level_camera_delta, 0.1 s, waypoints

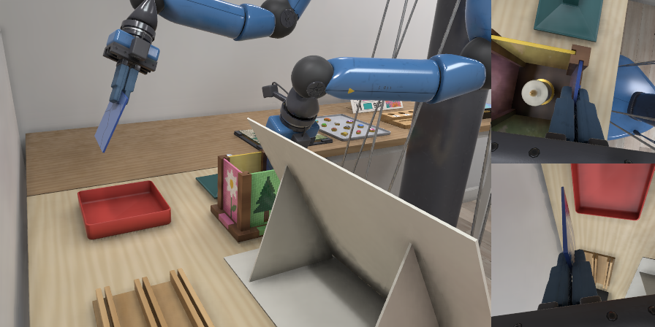R -245 180 815, -19 84 -51, 77 45 46, 7. L 76 318 823, -20 90 40, 89 0 45, 7. Base. Camera 442, 1 36 93, 100 -3 0

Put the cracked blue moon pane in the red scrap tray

R501500500500500499493 L500500500499500500519 B501500500
